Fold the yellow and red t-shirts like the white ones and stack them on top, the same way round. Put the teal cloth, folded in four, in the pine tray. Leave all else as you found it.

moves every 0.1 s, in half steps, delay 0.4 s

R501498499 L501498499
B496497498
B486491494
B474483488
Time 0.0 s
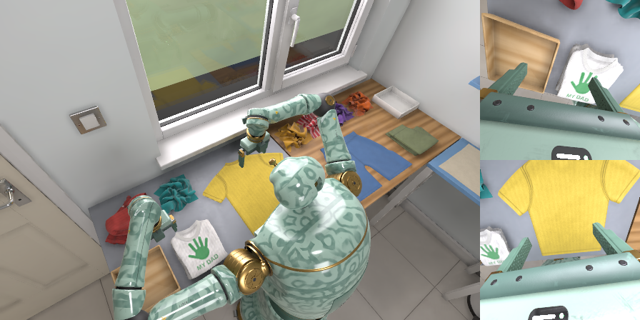C552 R521710413500600500577501564110e587662443 L439726332499600500577500564110e444689262

B463475483
L506496500 B456471480
R503500500 B453470479
B456472480
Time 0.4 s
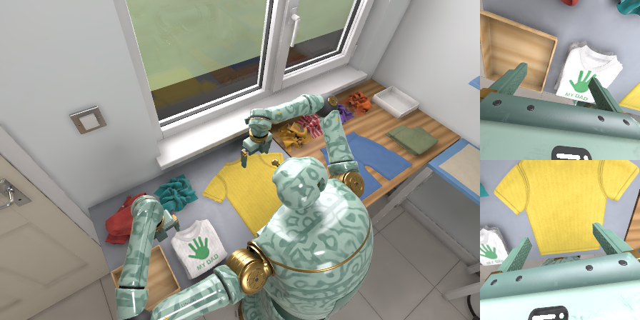C552 R526711412500600499578500563110e591662442 L443726332500600500578500563110e446689262

B464476484
B475483489
hold
hold
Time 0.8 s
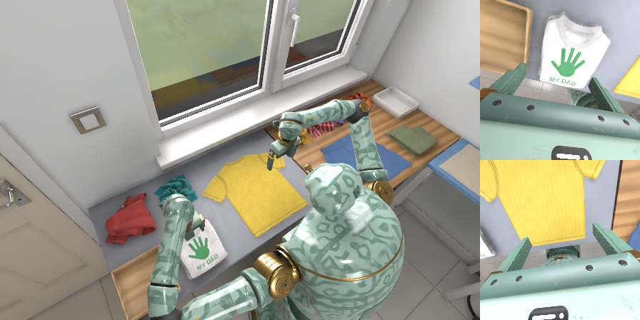C552 R553710408500600500581501558110e617662435 L466726333500600500581500558110e463689263

hold
hold
hold
hold
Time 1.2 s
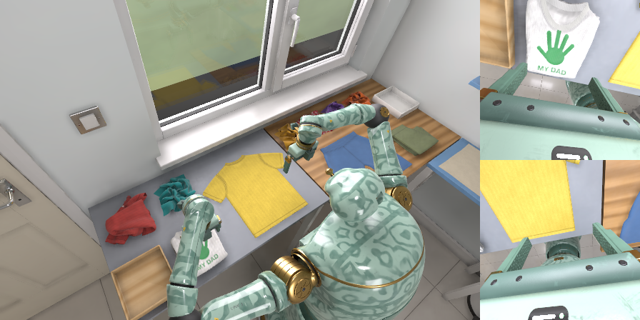C552 R566710406499600500583501556110e634662430 L476725333499600500583501556110e474689263

hold
hold
hold
R492508488500500500495 L501504514500500500496
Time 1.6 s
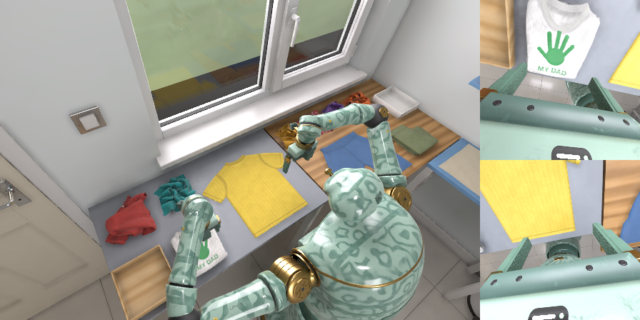C552 R566710406499600500583501556110e634662430 L476725333499600500583500556110e474689263

R483518477500500500488 L502510531500500500488
R474528466 L502516545e486488539
R468532458500500500489 L504518555500500500491e484492550
R461538448 L505524566
R456544444500500500489 L504526576501500501489
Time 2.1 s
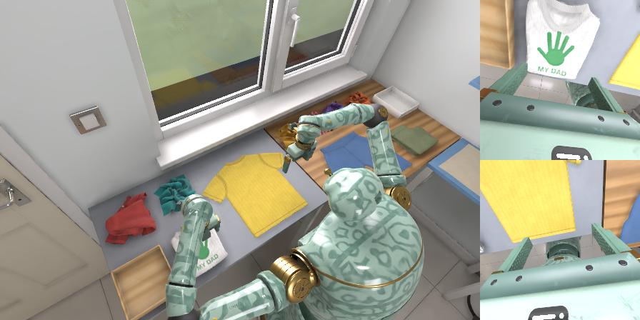C552 R565711405500600500583501556105e633662430 L476726334500600500583500556106e474688264

R453548439 L503530583
R450550436500500503488 L504530588503500500489
R447552430 L506532592
R447554430499502501488 L505532593503502500489
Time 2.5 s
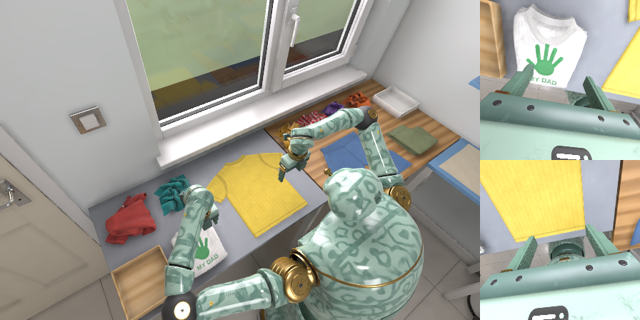C552 R558718397500600500583500556087e623665429 L476730346500600499583501556089e471685275

R447554430 L505532593
R449552432499500501490 L504532590501500501491
R450548436 L504530585
R455546440501500501493 L505526580501500501492
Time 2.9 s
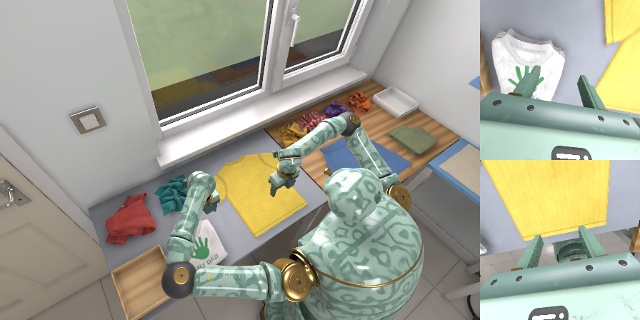C552 R548728383500600500583500556064e607670424 L476737364500600499583500556067e468683292

R458542445 L504524573
R464536454499500501495 L503522565504500501496
R471530460 L502516551
R479522470 L502512540
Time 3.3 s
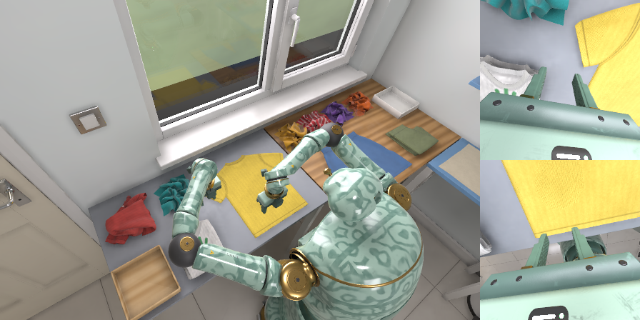C552 R538739369500600500583500556042e592676416 L477743383500600499583500556047e470684311

R488512484 L501506523
hold
hold
hold
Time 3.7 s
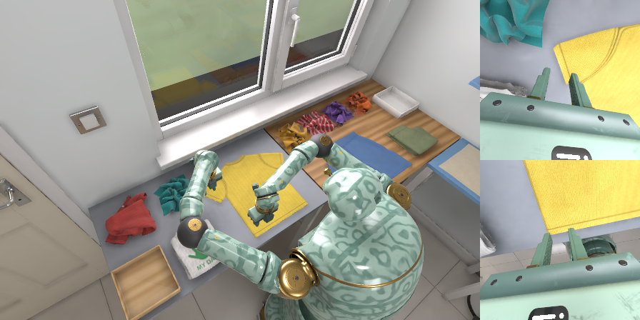C552 R530748359500600500583500556030e583682407 L477748396500600500583500556035e473687324

hold
hold
R501498499 L501496499
hold
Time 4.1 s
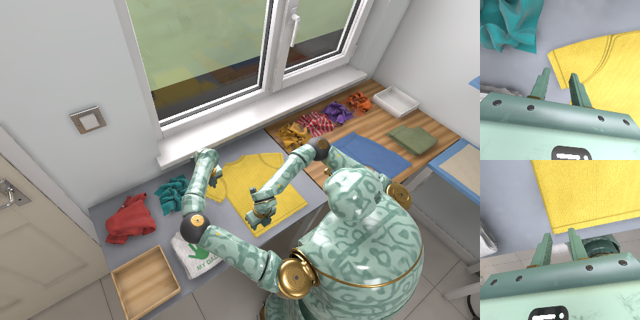C552 R529749357500600500583500556030e581683405 L477749399500600500583500556035e474688327

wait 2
R501512499 L503512500
R500526500 L504526501499502501500
R500538500500502500500 L507540504
R500542503 L507546504
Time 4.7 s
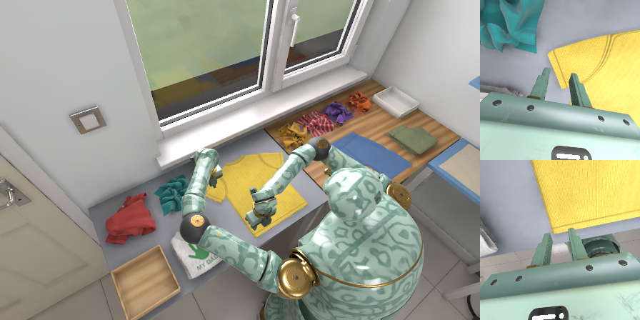C552 R529749357500600500583500556030e581683405 L477749399500600501583500556035e474687327

R501542501 L507542501
R500532500 L504532501
R500518500 L504518501
hold
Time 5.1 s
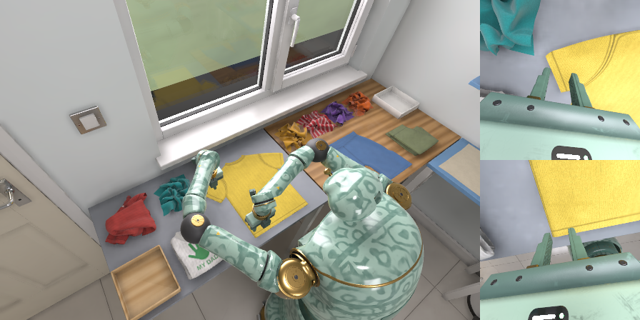C552 R528754357500600500583500555030e581686405 L478754400499600500583501555035e474690328

hold
L501498499499500499500
hold
hold
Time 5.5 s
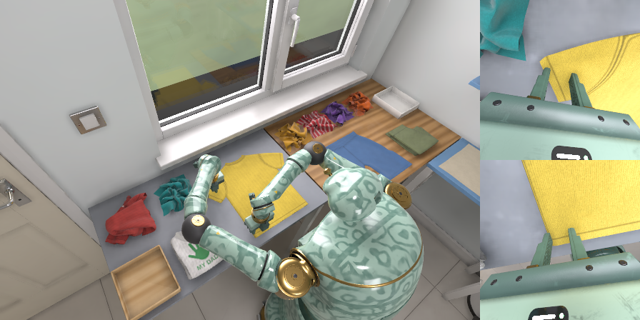C552 R528761357500600500583500555030e580690405 L479761400499600500583501555035e475694329

hold
R501502499 L500500500
R501504499 L500504500
R501504499 L501506499
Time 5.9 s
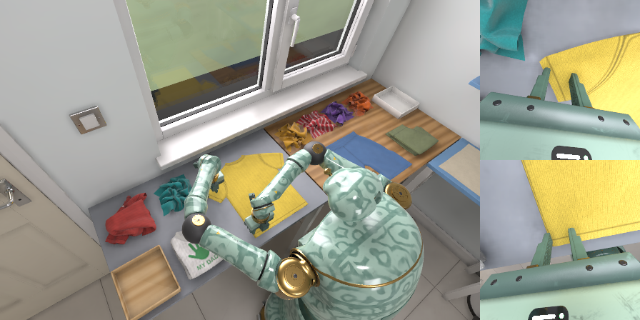C552 R528761357500600500583500555030e580690405 L479761400500600499583500555035e475694329

R500504500 L501506499
R500504500
R500504500
R500504500
R500504500
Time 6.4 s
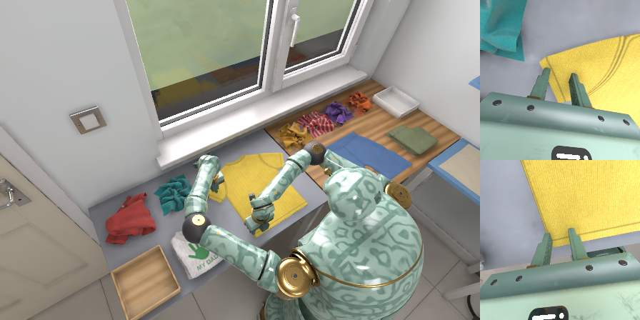C552 R529762357500600500583500555030e580690405 L479762400500600499583500555035e475694329

R500504500
R500504500
R500504500
hold
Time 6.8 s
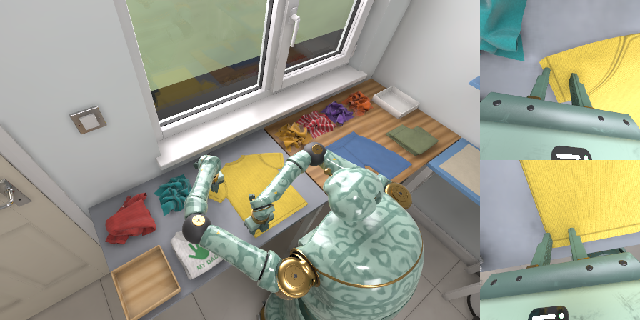C552 R529763357500600500583500555030e580691405 L479762400500600499583500555035e475694329

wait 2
L501506499
R500506500500500500496 L501506499500500500495
R501506501 L503506500
R503504503500500500496 L504508501500500500496
R503504503
R504504501500500500497 L504506501500500500496
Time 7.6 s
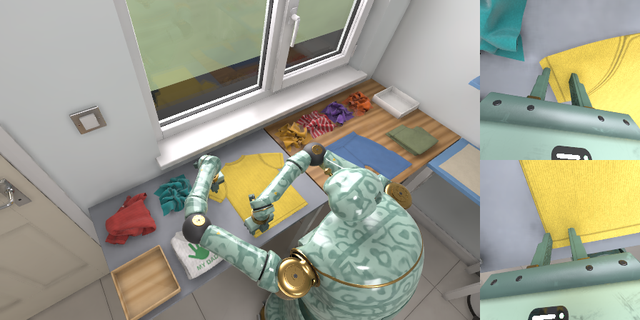C552 R529763357500600500583500555030e580691405 L479762400500600499583501555035e475694329

R504506501 L506506503
R503506503500500500496 L506506503499500499495
R504504504 L506508503
R504504504500500500497 L504506501500500500497
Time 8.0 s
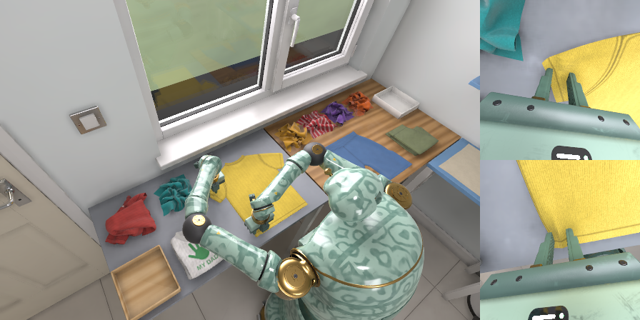C552 R529763358500600500584500555022e580691405 L479762401500600500583501555027e475694329

L504506501
R503506503500500500497 L504508501500500500495
R506506503 L507508501
R506504503500500500495 L506506503499500499497
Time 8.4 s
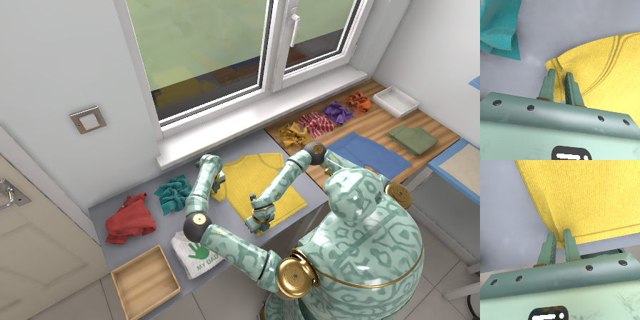C552 R530763358500600500584500555016e580691406 L480762401500600499583501555018e475694330

R504504504500500500495 L506506503
R503506503 L504508501500500500495
R503506503 L504508501
L504506501
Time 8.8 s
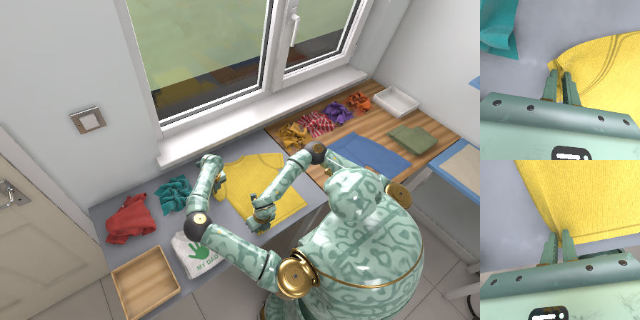C552 R530763358500600500584500555010e581691407 L481762402499600500583501555011e475694331

R503504503500500500490
L503508500
R501506501
hold
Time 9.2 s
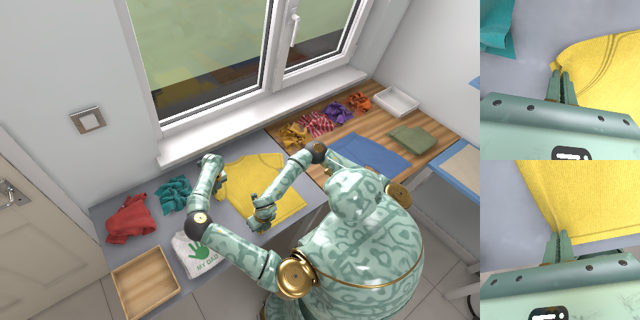C552 R531763359500600500584500555004e581691407 L482762402499600500583501556004e476694331

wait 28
R501502501 L501498499500502497500
R501498501 L503488500
R501494501500498500500 L504478501499500499500
R503488500499498501500 L507468504
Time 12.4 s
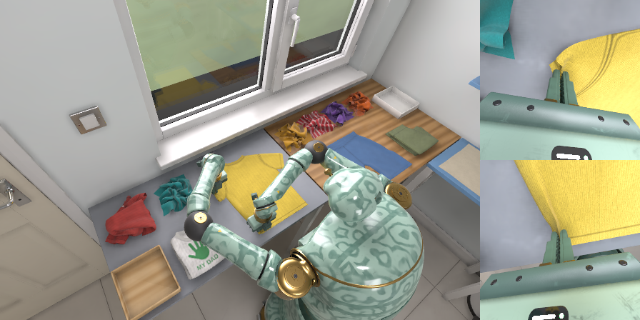C552 R531763359500600500583500555003e581691408 L482762403499600500583501556004e476694332

R504484501499500504500 L510464507497500503500
R506484503497500506500 L516464509497500506500
R507484504496500507500 L522462512497500506500
R509484505495500509500 L528462517496500507500
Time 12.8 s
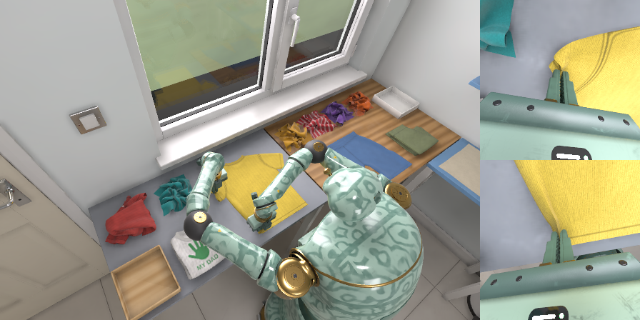C552 R531762359500600500583500556003e582690408 L483759403500600499583500555004e476693331

R510484507493500510500 L534462522495500509500
R512486508492500512500 L539466525493500510500
R515488508492500512500 L545470528493500510500
R515488508491500513500 L552472531492500512500
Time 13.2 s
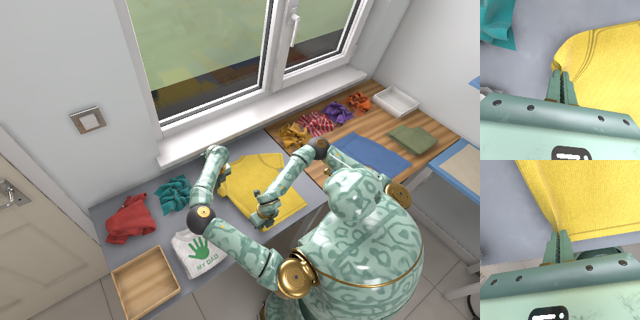C552 R532759360495600498583505556003e584689411 L486751405497600498583504555004e478688334

R516490509489500515500 L555478534491500513500
R517492510488500516500 L560486535492500515500
R517494510490500517500 L560494535492500515500
R517498510490500517500 L558500537492500515500
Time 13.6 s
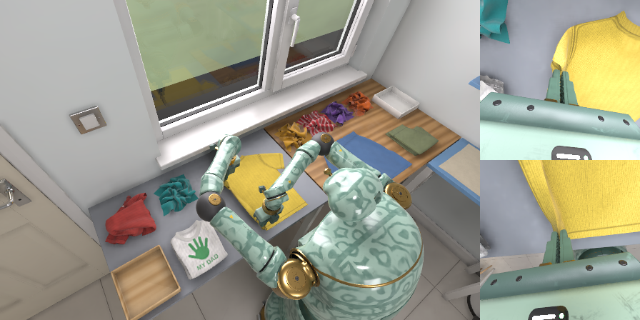C552 R535756362487599492582515555003e589689417 L494744411490599493583512555004e485683342

R516502512491500516500 L557508535492500515500
R515504511489500515500 L555514534494500513500
R515506508491500513500 L548520530495502512500
R513506506491500513500 L544524526493502510500
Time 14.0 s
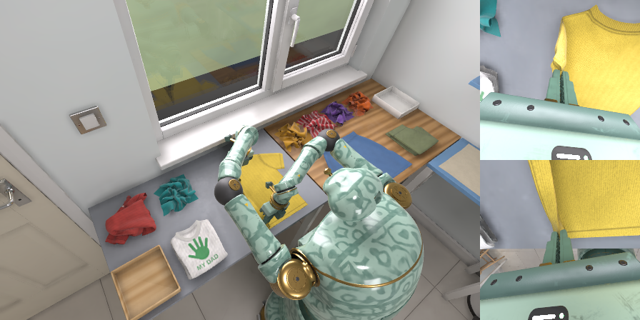C552 R538755364476596484579529553003e598692425 L507742419480597486581524553004e498680355

R510508507493500510500 L536528522495500509500e565546529
R509510505495500509500 L532530518498500509500e556548524
R506510503496500507500 L523532513498500509500e548546516
R506510503496500507500 L519530509e542538514
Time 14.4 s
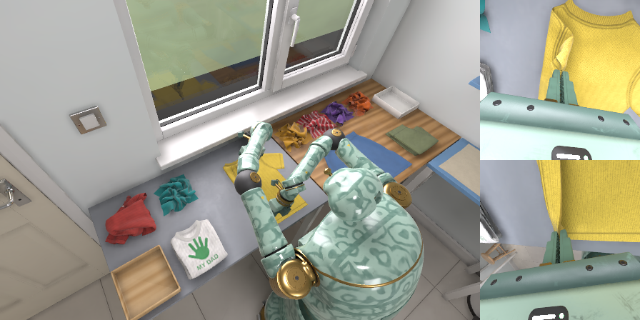C552 R541756366466591477576541551003e607697431 L517746426472594481579534551003e515684365

R504508501 L515530508497500503500e536536508
R503506500499500504500 L509524505e527526506
R501508499 L506524503500502503500e517518505
R500506500 L503518503
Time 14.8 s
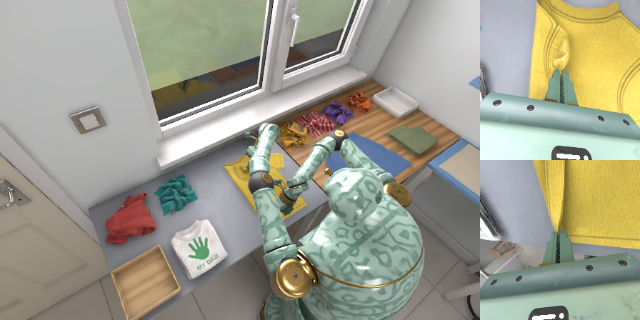C552 R543758367461588474573547549003e613701434 L523752430467592477576540551003e527694371

L501510499
hold
hold
hold
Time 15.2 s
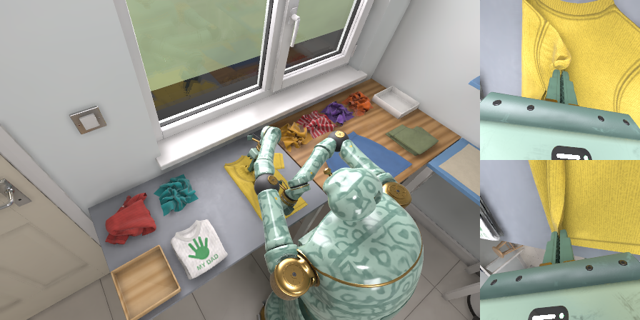C552 R543760367459587473572550549003e615704435 L525758431465591477576542550003e533699372

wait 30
R504498501500500497513 L504498501503498497513
R506496503503502494519 L506498503503498494519
R507496504507502490500 L507498504505498491500
R510498504509500484500 L510498504508500488500
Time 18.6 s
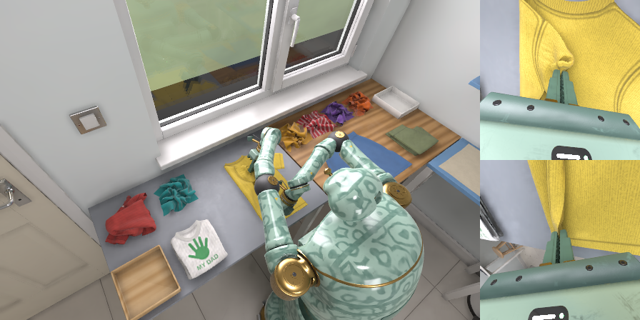C552 R543760367459587473572549549003e615704435 L525759431465591477576542550003e533700372

R514500505512500481500 L513498506511500485500
R520502510513500480500 L519500512512500481500
R525502514513500480500 L525502514513500480500
R528500517513500480500 L528502517513500480500
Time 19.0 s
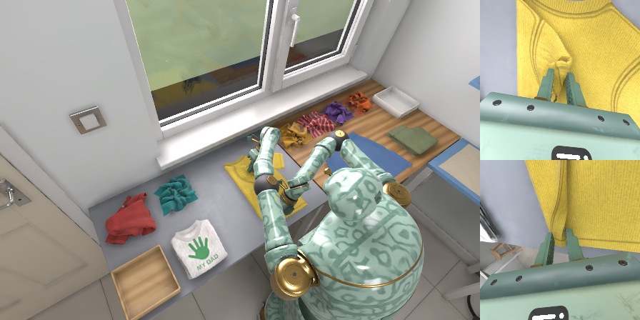C552 R544759368462589475574546549022e614702434 L526759431469593478577538551022e532700372

R529500516513498480500 L528500517513500480500
R529498516513498480500 L531498517515500478500
R531494517513500480500 L526492516515500478500
R534486520513500480508 L523482513512500481508
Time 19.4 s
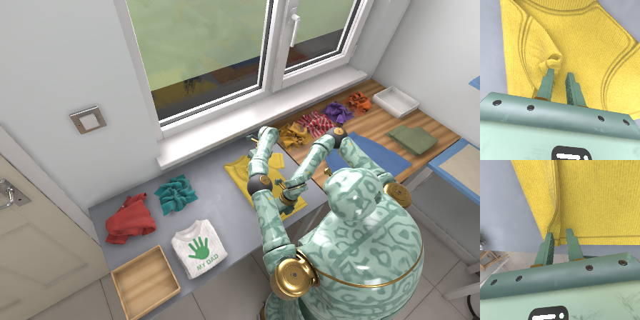C552 R548760371475595483580530552022e610695432 L530759434480597486581524554022e526698371

R544468526512500481500 L521466500508500488500
R552450531510500483509 L519450485
R563438538507500490500 L510436466
R570432542 L499432450499500499500
